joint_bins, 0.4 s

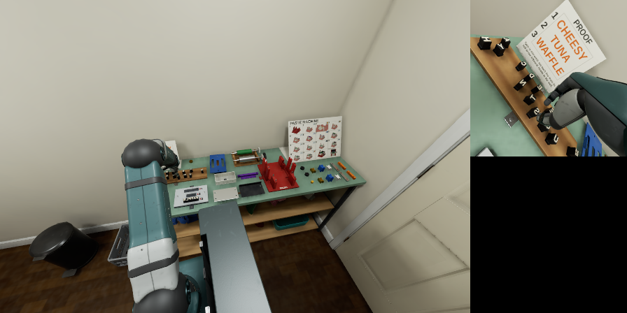R joints 88 48 90 5 -9, 95 -655 70, -9 -1 -100, 16 -99 0, 10, tips 15 29 124, 15 65 126, 6 43 74. Torso joints 637. Base. Head -105 41. Camera -82 91 797, -20 -73 -66, -97 26 0

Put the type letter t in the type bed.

128 131 122 132 128 26 128 128 128 128 128 128 128 128 128 128 128 128 128 128 128
